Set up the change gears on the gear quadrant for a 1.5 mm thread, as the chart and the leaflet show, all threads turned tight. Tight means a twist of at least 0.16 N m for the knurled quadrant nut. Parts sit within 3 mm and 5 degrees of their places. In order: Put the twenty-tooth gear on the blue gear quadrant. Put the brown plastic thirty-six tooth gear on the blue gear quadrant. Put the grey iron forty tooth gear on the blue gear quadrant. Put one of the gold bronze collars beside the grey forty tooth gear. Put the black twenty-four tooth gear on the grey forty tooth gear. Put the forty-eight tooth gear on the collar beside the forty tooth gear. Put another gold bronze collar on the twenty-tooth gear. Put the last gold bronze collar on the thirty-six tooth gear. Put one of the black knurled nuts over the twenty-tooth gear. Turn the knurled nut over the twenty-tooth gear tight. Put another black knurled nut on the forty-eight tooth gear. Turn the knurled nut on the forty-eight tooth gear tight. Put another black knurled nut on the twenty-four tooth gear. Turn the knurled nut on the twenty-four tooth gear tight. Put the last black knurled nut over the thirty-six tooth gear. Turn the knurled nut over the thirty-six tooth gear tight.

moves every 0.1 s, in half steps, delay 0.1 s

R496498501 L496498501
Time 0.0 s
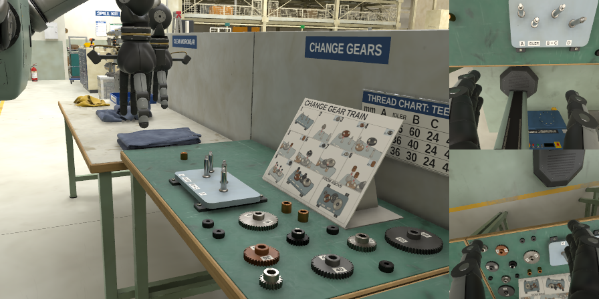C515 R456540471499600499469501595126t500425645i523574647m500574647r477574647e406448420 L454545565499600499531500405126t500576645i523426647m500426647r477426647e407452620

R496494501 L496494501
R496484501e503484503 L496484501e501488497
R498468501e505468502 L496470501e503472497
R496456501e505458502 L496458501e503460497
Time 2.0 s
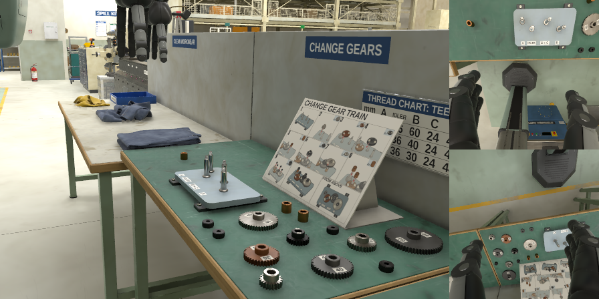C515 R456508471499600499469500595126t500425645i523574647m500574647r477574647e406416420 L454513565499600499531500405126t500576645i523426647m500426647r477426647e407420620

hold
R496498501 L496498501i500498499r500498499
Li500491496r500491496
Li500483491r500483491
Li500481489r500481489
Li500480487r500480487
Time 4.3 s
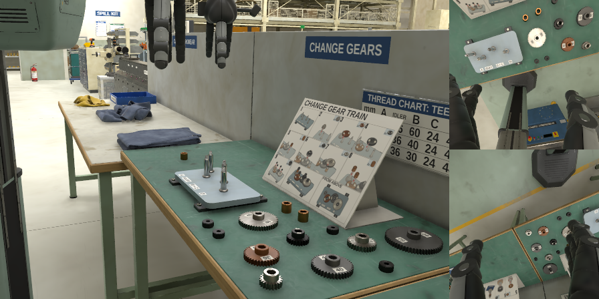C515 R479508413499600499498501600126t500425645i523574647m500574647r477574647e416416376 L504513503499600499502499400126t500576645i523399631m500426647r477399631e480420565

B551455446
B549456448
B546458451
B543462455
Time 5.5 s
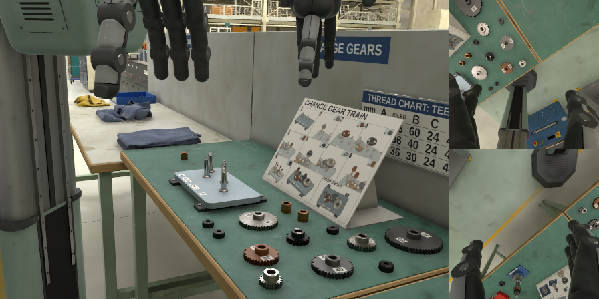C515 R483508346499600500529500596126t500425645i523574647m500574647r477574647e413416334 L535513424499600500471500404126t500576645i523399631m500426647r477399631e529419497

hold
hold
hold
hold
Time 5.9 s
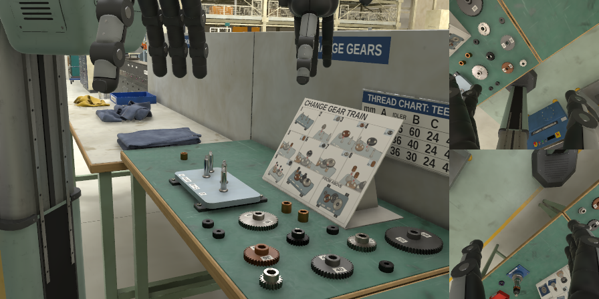C515 R483508347499600500529501596126t500425645i523574647m500574647r477574647e413416334 L535513425499600500471499404126t500576645i523399631m500426647r477399631e528420496

hold
hold
hold
L496502506500498500500i500498498r500498498
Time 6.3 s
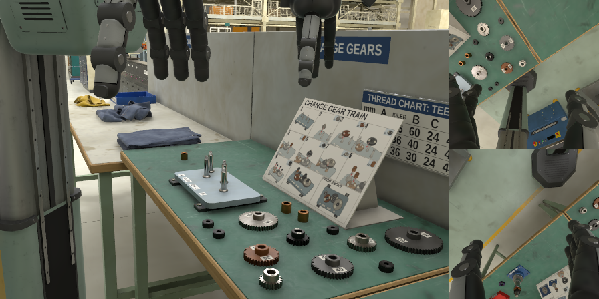C515 R483508346499600500529500596126t500425645i523574647m500574647r477574647e413416334 L535513424499600500471500404126t500576645i523399631m500426647r477399631e528420497

L495520504500490500500t500496500m500504500
L493542503500480500500t500493500m500507500
L488564503500470500500t500490500i500498498m500510500r500498498
L485580506500462500500t500489500m500510500
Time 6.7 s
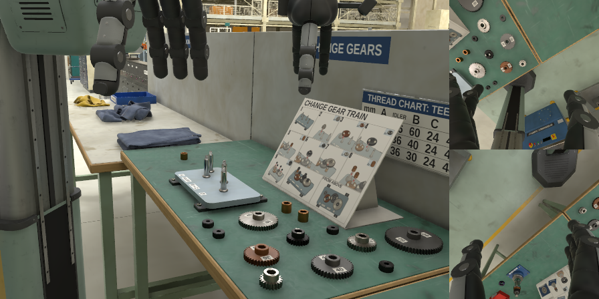C515 R483508346499600500529500596126t500425645i523574647m500574647r477574647e413416334 L534522425499600500485500401118t500569645i523399631m500433647r477399631e531426495

L481594507500454500500t500491500m500511500
L480608508499448498500t500492500m500511500
L480612508499446498500t500494500m500511500
L480612508499446498500t500494499m500511499
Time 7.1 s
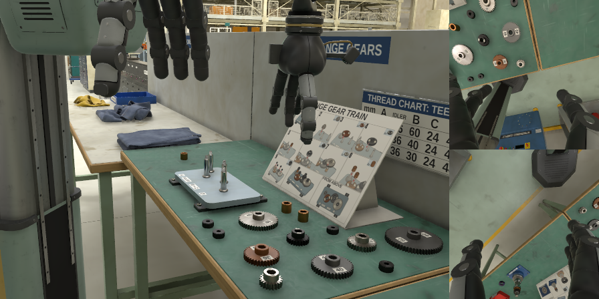C515 R483508346499600500529500596126t500425645i523574647m500574647r477574647e413416334 L531542426499600500518501402097t500560646i523400631m500445647r477400631e536442492

L479614506500446500500t500494499m500511500
L479612506498446501500t500493499m500511500e503586481
L480612508499446498500t500492499m500512500
L480608508499448498500t500491500m500512500
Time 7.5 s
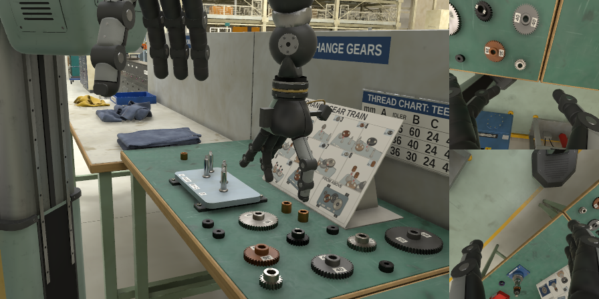C515 R483508346499600500529500596126t500425645i523574647m500574647r477574647e413416334 L527567426499600500556501417077t500553645i523400631m500458647r477400631e538461489

L481598507499452498500t500491500m500510500
L483586507497458499500t500491500m500505500
L487568505497466499500t500491500m500504500
L491550506500476500500t500491500m500502500
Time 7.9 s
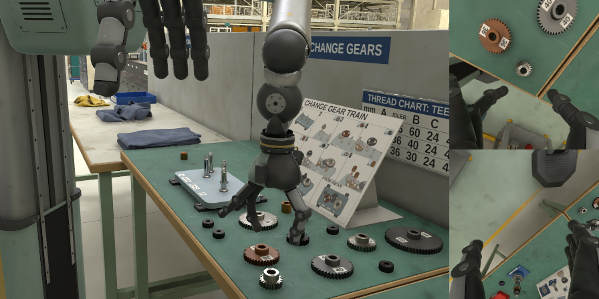C515 R483508346499600500529500596126t500425645i523574647m500574647r477574647e413416334 L523588427499600500581501441058t500544645i523400631m500468647r477400631e536477488

L493534503500484500500t500490500
L494518502499490498500t500496500i500498498m500507499r500498498
L497508503t500487498i500501500m500522494r500501500
Lt500498500i500498498m500499500r500498498
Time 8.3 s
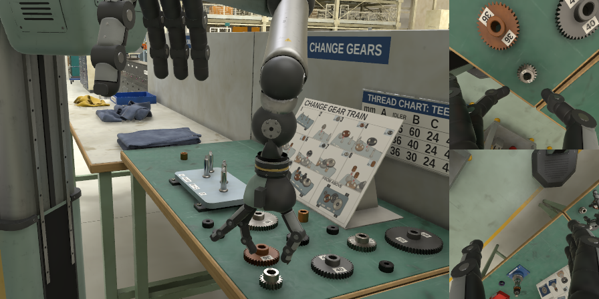C515 R483508346499600500529500596126t500425645i523574647m500574647r477574647e413416334 L522595427499600500587501451045t500535645i523400632m500473646r477400632e535482487

Lt500497500m500498501
Lt500501501i500493494m500488503r500493494
Li500496496r500496496
Li500496496r500496496
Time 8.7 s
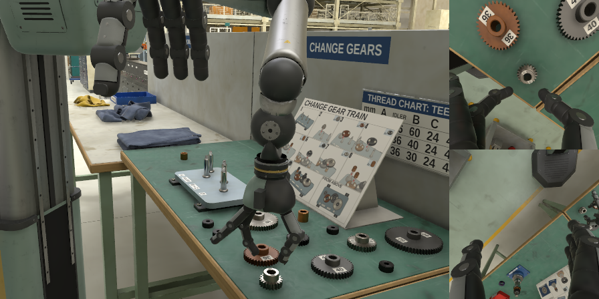C515 R483508346499600500529500596126t500425645i523574647m500574647r477574647e413416334 L522595428499600500587501451041t500532645i523399631m500473647r477399631e535482487

L497496503i500499499m500498500r500499499
hold
hold
hold
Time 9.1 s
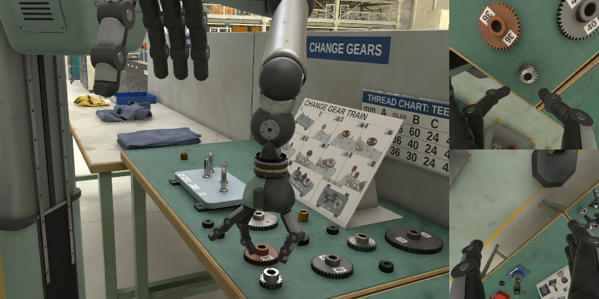C515 R483508346499600500529500596126t500425645i523574647m500574647r477574647e413416334 L522595428499600500587501451044t500532645i523397629m500470647r477397629e535481487

L505514507
L508530510
L509536511
L507534508t500498500m500502500
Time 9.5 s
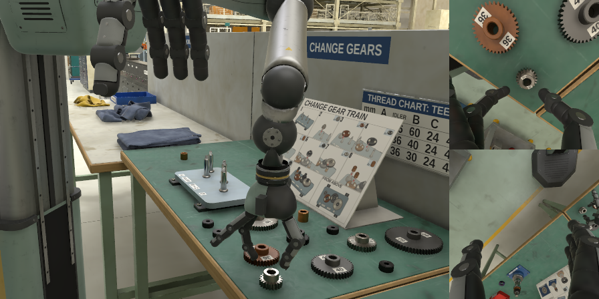C515 R483508346499600500529500596126t500425645i523574647m500574647r477574647e413416334 L523600429499600500587501451044t500532645i523397629m500470647r477397629e534485488

L504530505t500494500m500506500
L499522503t500491500m500509500
L499514503t500489500m500511500
L499508503t500495499i500501501m500507498r500501501
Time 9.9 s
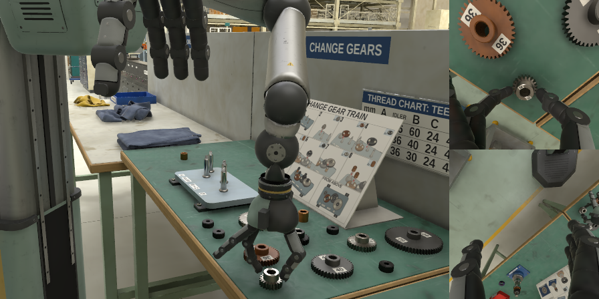C515 R483508346499600500529500596126t500425645i523574647m500574647r477574647e413416334 L524606429499600500587501451026t500523645i523397629m500479647r477397629e533488487

L499504503t500486495i500504503m500521492r500504503
Lt500476489i500506505m500535481r500506505
Lt500470485i500506505m500542474r500506505
Lt500470485i500506505r500506505
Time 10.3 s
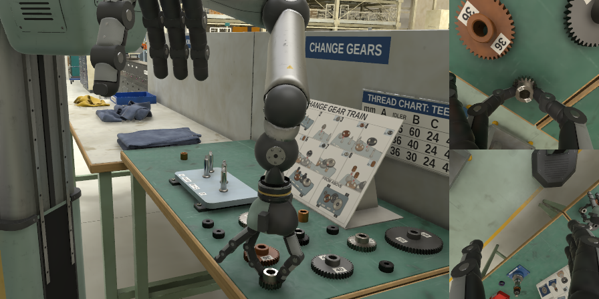C515 R483508346499600500529500596126t500425645i523574647m500574647r477574647e413416334 L524606429499600500587501451022t500521644i523402633m500482645r477402633e533489487

L499496503t500469485i500506505m500542474r500506505
L499482507i500507505r500507505e505486502
L497464514500498500500t500470485i500507504r500507504e513472510
L491454536500494500500i500504503m500543473r500504503
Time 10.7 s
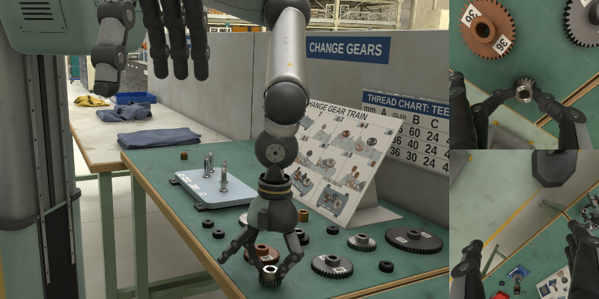C515 R483508346499600500529500596126t500425645i523574647m500574647r477574647e413416334 L524603430499600500587501451021t500520644i523411639m500482645r477411639e534486488

L485450560500490500500i500505503r500505503
L482450585500486500500i500505503r500505503
L479452603500482500500i500502501r500502501
L475456616500480500500i500502501r500502501
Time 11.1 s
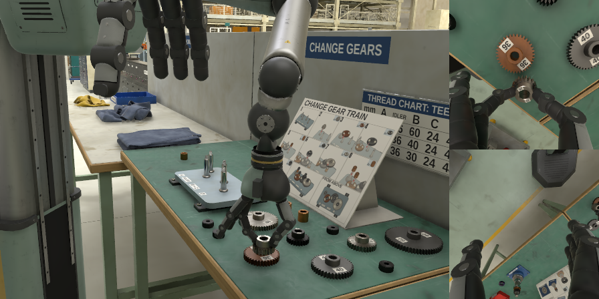C515 R483508346499600500529500596126t500425645i523574647m500574647r477574647e413416334 L521592447500600500592500461021t500520644i523415642m500482645r477415642e541479505

L474462618501480502500e516470604
L475464620501480502500e508468607
L474468618500480500500i500502501r500502501
L475470620500480500500
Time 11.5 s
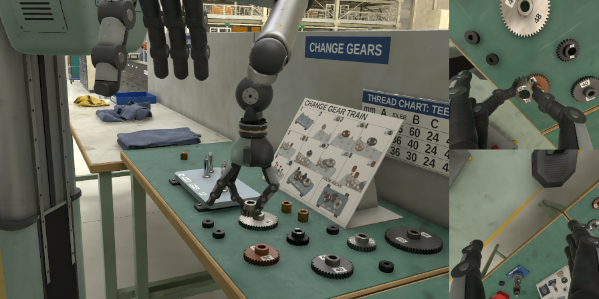C515 R483508346499600500529500596126t500425645i523574647m500574647r477574647e413416334 L515585473500600499597500475021t500520644i523416643m500482645r477416643e542473529

L474472623501480502500
L472472623501480502500e459490635
L471474621501480502500i500502501r500502501e439502649
L472476619501480502500e415510653
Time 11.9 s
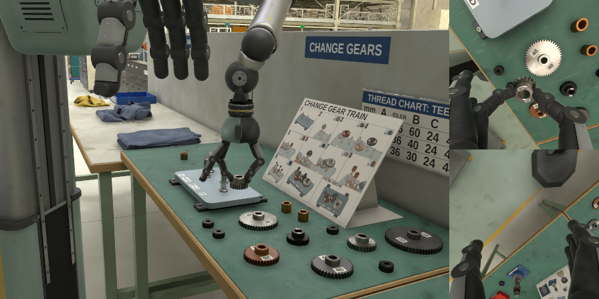C515 R483508347499600500529500596126t500425645i523574647m500574647r477574647e413416334 L510579499499600499599501490021t500520644i523417643m500482645r477417643e533471560

L474478623502480499500
L475480624502480499500
L473480621500478500500
L473484616500478500500
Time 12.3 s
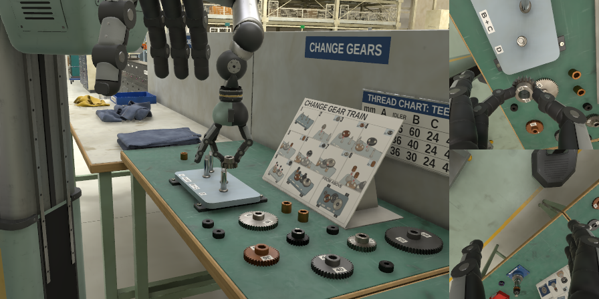C515 R483508347499600500529500596126t500425645i523574647m500574647r477574647e413416334 L505574525500600499600500506021t500520644i523419644m500482645r477419644e505469592

L473486616500480500500
L474488618502480499500
L474488623503478501500
L474492623501478502500
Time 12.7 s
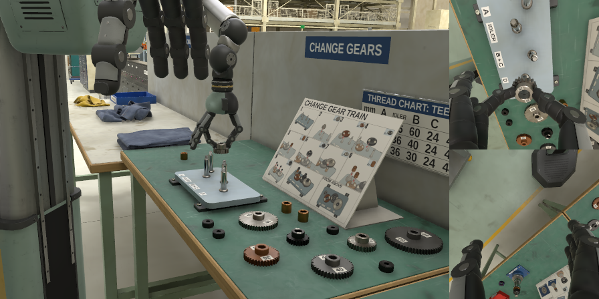C515 R483508347499600500529500596126t500425645i523574647m500574647r477574647e413416334 L499572552499600500598501521021t500520644i523419644m500482645r477419644e465465606

L474498618500480500500
L475506609502482499500
L478512595502484499500e425490491
L483520571502488499500e455502495
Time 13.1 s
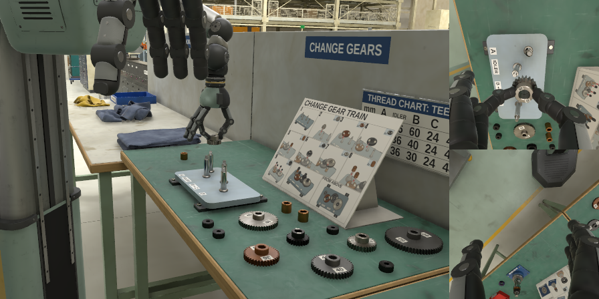C515 R483508347499600500529501596126t500425645i523574647m500574647r477574647e414416334 L494574577499600500593501535021t500520644i523419644m500482645r477419644e441461605

L490528549502492499500
L492526529502494499500
L496516510
L498508501500500500500
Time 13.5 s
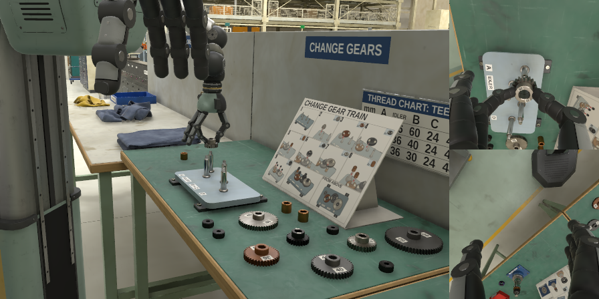C515 R483508347499600500529501596126t500425645i523574647m500574647r477574647e414416334 L493578582499600500592501539021t500520644i523419644m500482645r477419644e438462605

hold
L497498499
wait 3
L497498499
L497498497
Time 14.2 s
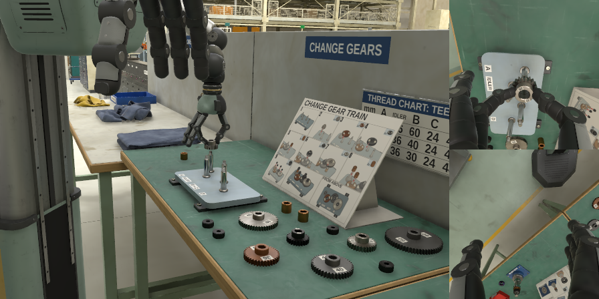C515 R483508347499600500529501596126t500425645i523574647m500574647r477574647e414416334 L493579582499600500592501538021t500520644i523419644m500482645r477419644e439462605

hold
hold
hold
L497502503
L496504506
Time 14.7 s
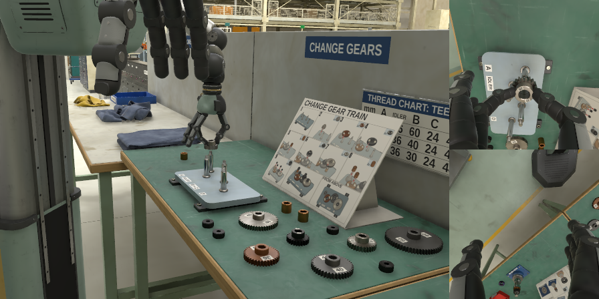C515 R483508347499600500529501596126t500425645i523574647m500574647r477574647e414416334 L492579582499600500592501538021t500520644i523419644m500482645r477419644e439462605

L496504506
L497502503
hold
hold
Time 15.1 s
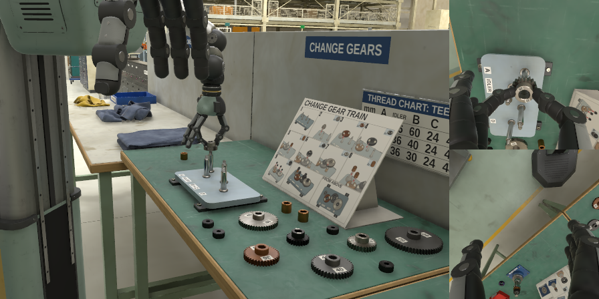C515 R483508347499600500529501596126t500425645i523574647m500574647r477574647e414416334 L492580583499600500592501538021t500520644i523419644m500482645r477419644e439462605

L497500499
L497504499499500498500
L498512501
L496516501
L498514501
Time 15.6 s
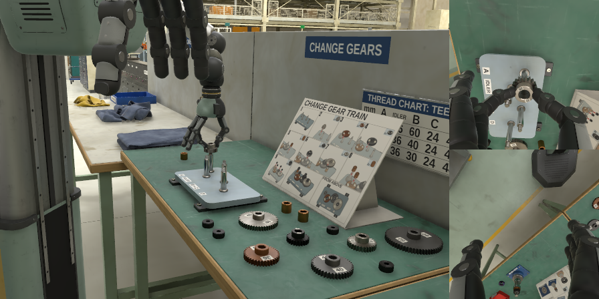C515 R483508347499600500529501596126t500425645i523574647m500574647r477574647e414416334 L492583583500600500592500538021t500520644i523419644m500482645r477419644e440463605

L497510499
L497508499
L497506499502500499500
L497504499e498506501
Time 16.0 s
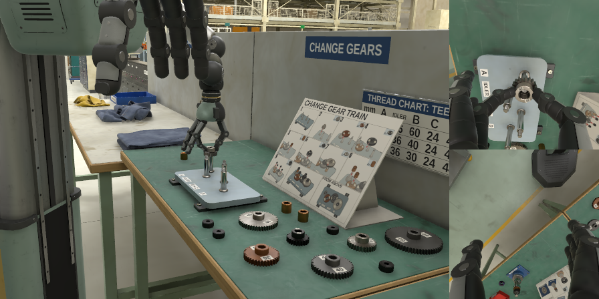C515 R483508347499600500529501596126t500425645i523574647m500574647r477574647e414416334 L492585583500600500592500538021t500520644i523419644m500482645r477419644e442463606

L497504499
hold
hold
hold
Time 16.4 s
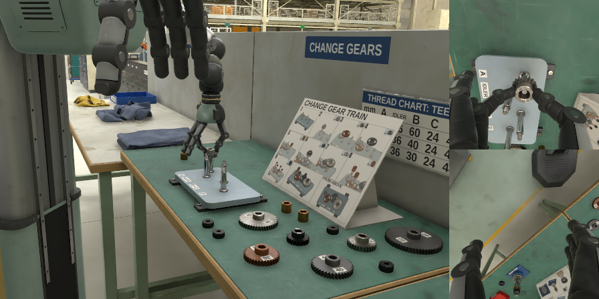C515 R483508347499600500529501596126t500425645i523574647m500574647r477574647e414416334 L492586583500600500592500538021t500520644i523419644m500482645r477419644e441464606

L498510501500490500500
L498524501500480500500
L498530501
L498530501500496500500
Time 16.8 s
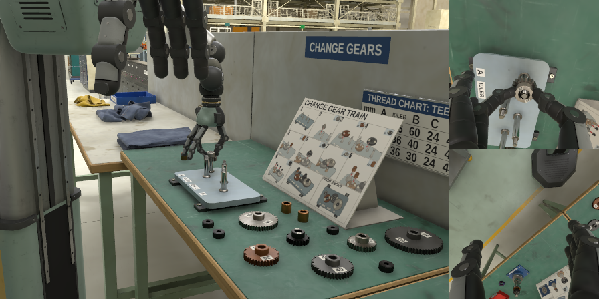C515 R483508347499600500529501596126t500425645i523574647m500574647r477574647e414416334 L492591583500600500589500546021t500520644i523419644m500482645r477419644e444466606

L496528501
L496528501e534498504
L496520501e536492503
L496510501e529490501
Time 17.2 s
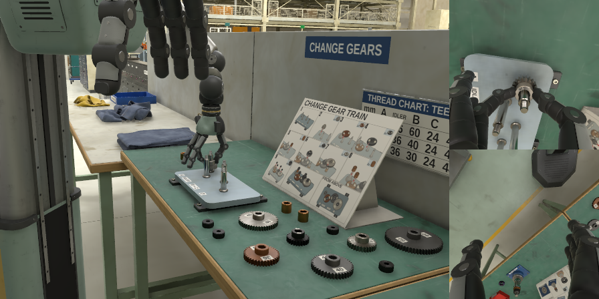C515 R484508347499600500529501596126t500425645i523574647m500574647r477574647e414416334 L492597583500600500589500547021t500520644i523419644m500482645r477419644e451466607

L498506501e520494501
Le515494500
L496500500
hold
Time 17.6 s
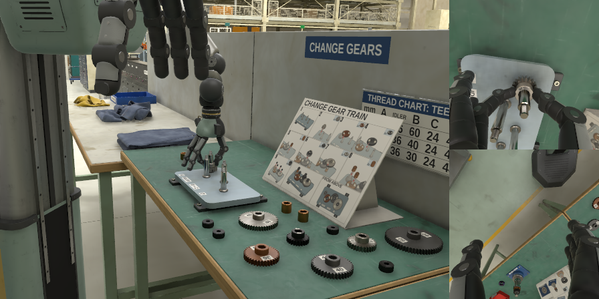C515 R483508347499600500529501596126t500425645i523574647m500574647r477574647e414416334 L492598583500600500588500547021t500520644i523419644m500482645r477419644e455465607

L496500501
hold
Lt500477490i500501500m500534483r500501500
Lt500492497i500501500m500513496e506498500
L496498501t500501500i500499500m500500501r500499500e512490502
Li500499500m500499500r500499500e513490501
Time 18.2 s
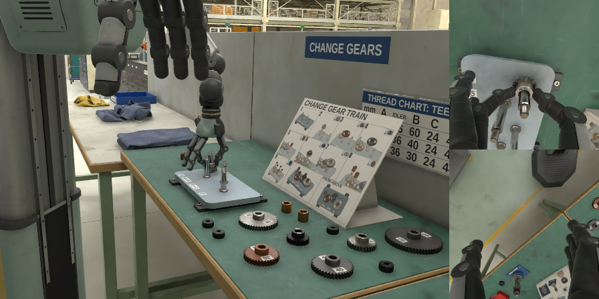C515 R483508347499600500529501596126t500425645i523574647m500574647r477574647e414416334 L492597583500600500588500547023t500522644i523419644m500481646r477419644e456464607

L498494501
Re501500502 L497480499t500500499m500500499e496484500
L499460498t500502500m500498500e487472499
L499440498t500508500i500493496m500493500r500493496
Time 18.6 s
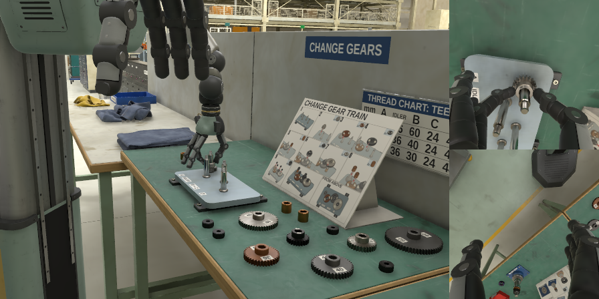C515 R484508347499600500529501596126t500425645i523574647m500574647r477574647e414416334 L492593583500600500588500547026t500523644i523419644m500479645r477419644e455460607

L501426491t500508501i500489493m500492501r500489493
L506428461i500488493m500493501r500488493
L514438428t500504501i500489492r500489492
L522464400i500490492r500490492
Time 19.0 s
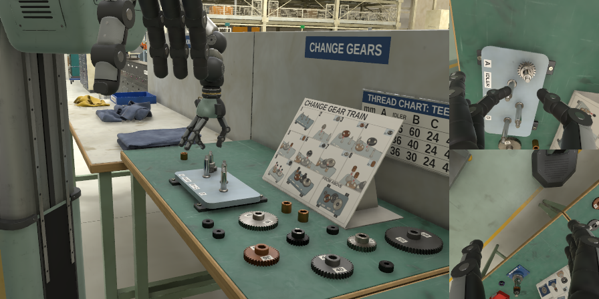C515 R483508347499600500529501596126t500425645i523574647m500574647r477574647e414415334 L493578575500600500589500547041t500530645i523407637m500471647r477407637e449455606

L527488384i500491493r500491493e585536502
L528502381500502500500m500499500
L527506379
L523510381i500499499r500499499
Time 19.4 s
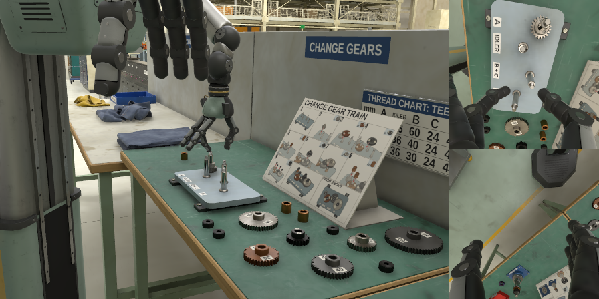C515 R484508347499600500529501596126t500425645i523574647m500574647r477574647e414416334 L500578550500600501589500546043t500531645i523398630m500471647r477398630e473464605

L521514381500502500500
L521516381
L525516380e652550402
L525518380e638546386
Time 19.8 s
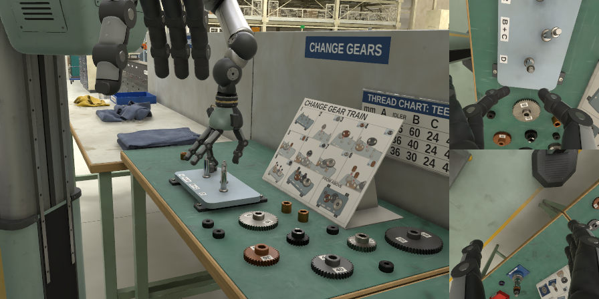C515 R484508347499600500529501596126t500425645i523574647m500574647r477574647e413416334 L506582520500600500589500545043t500531645i523398629m500470647r477398629e507475589

L525518380499502498500e619542377
L521520381e599536372
L522520383500502500500e583528368
L524520383e566522370
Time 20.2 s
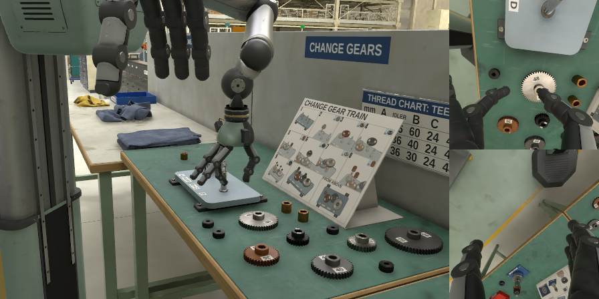C515 R484508347499600500529501596126t500425645i523574647m500574647r477574647e413416334 L511586498500600501590500544043t500531645i523398629m500470647r477398629e530483561

L524520383498502501500e548520373
L524522383
L523522385499502498500
L521520397499502498500
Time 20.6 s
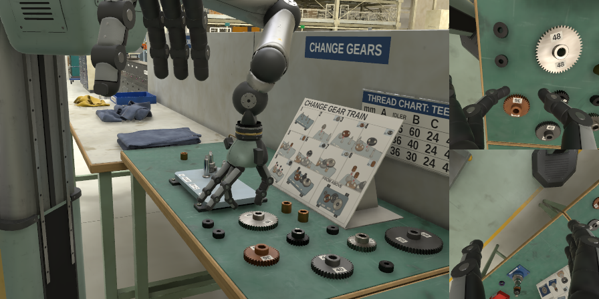C515 R483508346499600500529501596126t500425645i523574647m500574647r477574647e413416334 L517592469500600501590500543043t500531645i523398629m500470647r477398629e538489534

L518516411
L513512430
L510510449
L506506467497502499500
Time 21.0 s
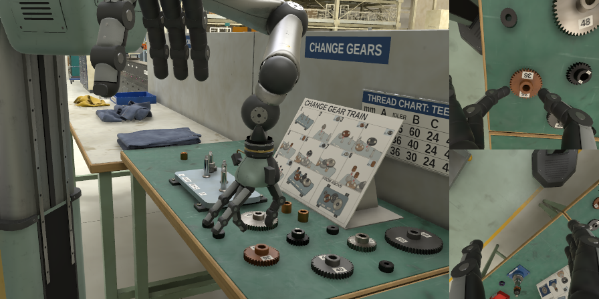C515 R483508346499600500529500596126t500425645i523574647m500574647r477574647e413416334 L520594455500600501590500543043t500531645i523398629m500470647r477398629e538492518

L503502481
L501500493
L500500500500500500500
hold
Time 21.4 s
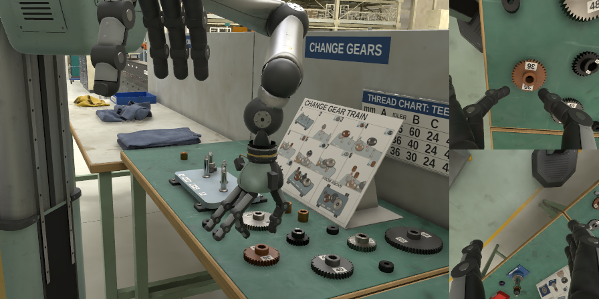C515 R483508347499600500529500596126t500425645i523574647m500574647r477574647e413416334 L521595452500600500591500542043t500531645i523398629m500470647r477398629e538492516

hold
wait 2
L500498504
L500498506
hold
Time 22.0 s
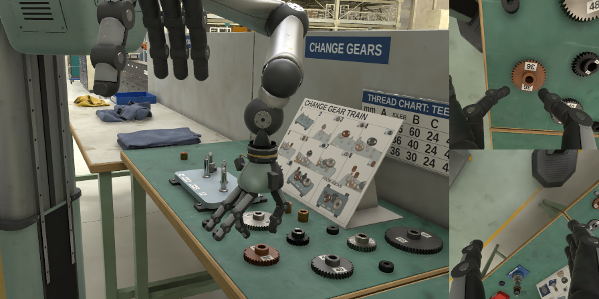C515 R483508346499600500529500596126t500425645i523574647m500574647r477574647e413416334 L521595453500600500591500542043t500531645i523398629m500470647r477398629e538492516

hold
hold
L502514506
L504528511
L504534511
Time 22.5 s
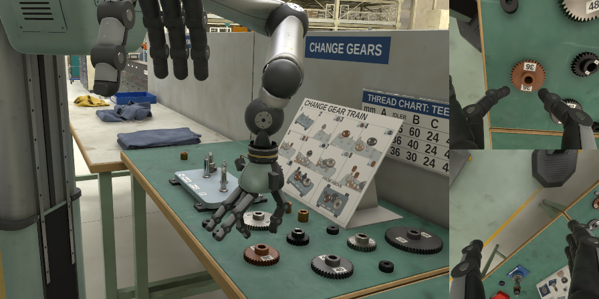C515 R483508346499600500529500596126t500425645i523574647m500574647r477574647e413416334 L521597453500600500591500542043t500531645i523398629m500470647r477398629e538494517

L506534509t500498500m500502500
L502530506t500495500m500505500
L500524504t500491500m500509500
L499514503t500489500m500511500
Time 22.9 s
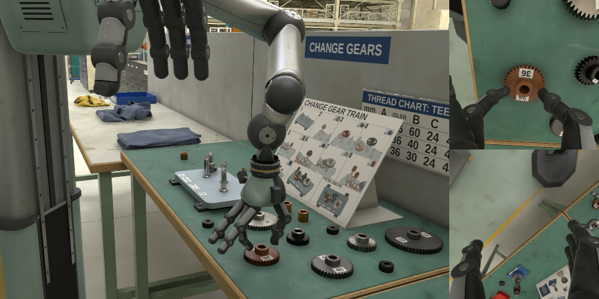C515 R483508347499600500529500596126t500425645i523574647m500574647r477574647e413416334 L522604454500600500591500542038t500529645i523398629m500473647r477398629e536497517

L499508503t500495499i500501501m500507498r500501501e500500494
Lt500485495i500505504m500521492r500505504
L497504503t500475489i500506505m500537481r500506505
Lt500468484i500506505m500544473r500506505
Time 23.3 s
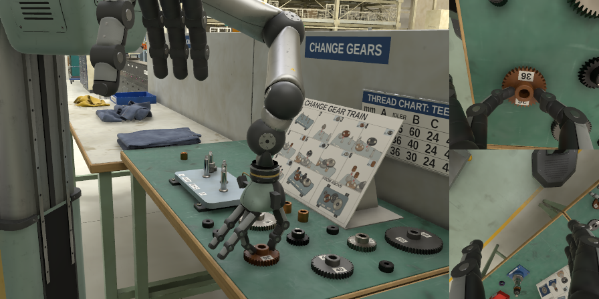C515 R483508346499600500529500596126t500425645i523574647m500574647r477574647e413416334 L522606454500600500591500542024t500522644i523400631m500480646r477400631e536497517

R499498503 Li500506505r500506505
L497498503i500506505m500544473r500506505
L498486512i500507505r500507505
L500472522i500506504r500506504
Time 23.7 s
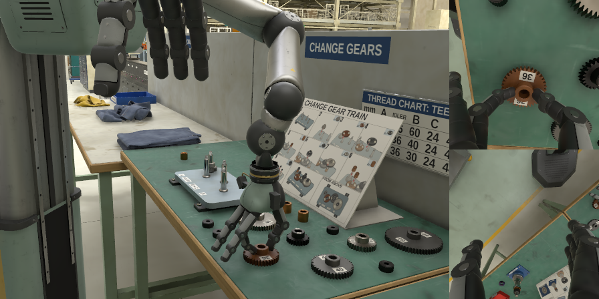C515 R483508346499600500529500596126t500425645i523574647m500574647r477574647e413416334 L522606455500600500591500542022t500521644i523407637m500481645r477407637e537497518

L499462546
L497460572i500504502r500504502
L495456595i500504502m500542474r500504502
L491454611t500471486i500504502r500504502
